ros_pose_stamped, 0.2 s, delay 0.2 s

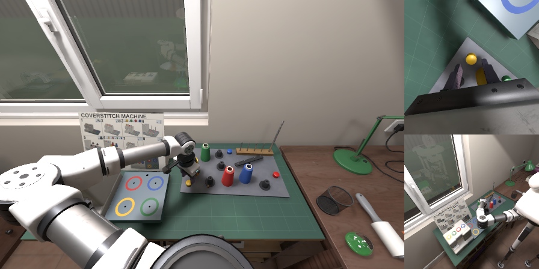R 618 64 65, 0 0 -100, 66 75 0, 46. Base. Head 0 42. Camera 254 0 659, 74 0 -67, 0 -100 0
pose: {position: {x: 0.6181, y: 0.0639, z: 0.0655}, orientation: {x: -0.354, y: -0.935, z: 0.002, w: 0.001}}
gripper: {position: 0.0460}
base: {forward: 0.0000, left: 0.0000, turn_left: 0.000}
head: {pan: 0.001, tilt: 0.732}

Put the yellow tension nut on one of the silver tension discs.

pose: {position: {x: 0.6180, y: 0.0636, z: 0.0538}, orientation: {x: -0.355, y: -0.935, z: 0.001, w: -0.001}}
base: {forward: -0.0002, left: -0.0002, turn_left: 0.000}
